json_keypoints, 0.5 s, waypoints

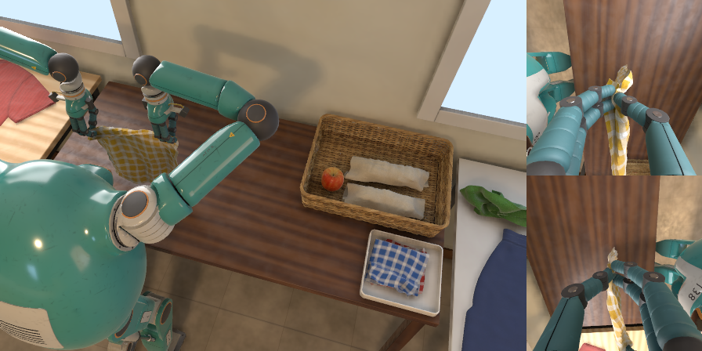R 347 -145 1077, 0 -9 -100, -100 2 0, 0, tips 0 -6 146, 12 4 147, -12 3 148. L 332 106 1040, 0 0 -100, 100 0 0, 0, tips 0 7 146, 12 -7 146, -12 -5 147. Base. Camera -381 -610 2050, 56 15 -81, 28 -96 2
{"right": {"points": [347.2, -134.2, 1196.9, 357.2, -145.2, 1077.4, 337.3, -144.8, 1077.4], "thumb": [0.0, -6.1, 146.3], "index": [11.5, 3.7, 146.7], "middle": [-11.5, 3.4, 148.0]}, "left": {"points": [331.4, 105.6, 1159.9, 341.7, 106.0, 1039.9, 321.7, 105.9, 1039.8], "thumb": [0.0, 7.2, 145.8], "index": [11.5, -7.0, 146.5], "middle": [-11.5, -5.0, 146.7]}, "base": [0.0, 0.0, 0.000]}

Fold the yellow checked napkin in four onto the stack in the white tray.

{"right": {"points": [364.6, -132.3, 1178.5, 374.6, -145.5, 1059.3, 354.6, -145.2, 1059.2], "thumb": [0.0, 4.0, 141.8], "index": [11.5, -2.5, 144.1], "middle": [-11.5, -5.8, 143.5]}, "left": {"points": [347.5, 106.0, 1142.5, 357.7, 106.5, 1022.6, 337.7, 106.4, 1022.5], "thumb": [0.0, 0.3, 142.9], "index": [11.5, -1.6, 144.3], "middle": [-11.5, 1.2, 144.4]}, "base": [0.0, -0.1, 0.000]}
